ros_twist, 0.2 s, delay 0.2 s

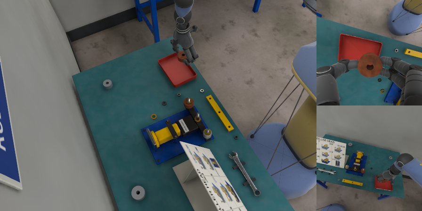R 563 -462 153, 0 1 -100, -27 96 1, 47, tips 0 -36 163, 15 34 161, -15 33 160. Base. Camera 909 352 1182, -11 -50 -86, -93 35 -8

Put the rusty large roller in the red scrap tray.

twist: {linear: {x: -0.011, y: -0.055, z: -0.170}, angular: {x: 0.00, y: 0.01, z: -0.05}}
gripper: {position: 0.032}
thumb: {thumb_x: 0.000, thumb_y: 0.000, thumb_z: 0.000}
index: {index_x: 0.000, index_y: 0.000, index_z: 0.000}
middle: {middle_x: 0.000, middle_y: 0.000, middle_z: 0.000}
cmd_vel: {linear: {x: 0.000, y: 0.000}, angular: {z: 0.00}}
